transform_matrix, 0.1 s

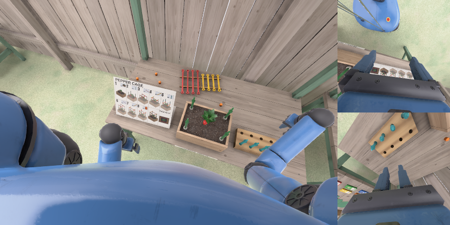R 469 -529 978, 20 -14 -97, 57 82 0, 27. L 212 239 981, 0 0 -100, 0 100 0, 94. Base. Camera 91 13 1699, 44 9 -90, 19 -98 0
right matrix: -0.795 0.572 0.202 0.469 0.555 0.820 -0.140 -0.529 -0.245 0.001 -0.969 0.978; gripper: 0.027
left matrix: -1.000 0.000 0.000 0.212 0.000 1.000 -0.001 0.239 0.000 -0.001 -1.000 0.981; gripper: 0.094
base: 0.000 0.000 0.000

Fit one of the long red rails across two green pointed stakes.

right matrix: -0.795 0.572 0.202 0.469 0.555 0.820 -0.140 -0.530 -0.245 0.001 -0.969 0.977
left matrix: -1.000 0.000 0.000 0.212 0.000 1.000 0.000 0.238 0.000 0.000 -1.000 0.981
base: 0.003 -0.002 0.026
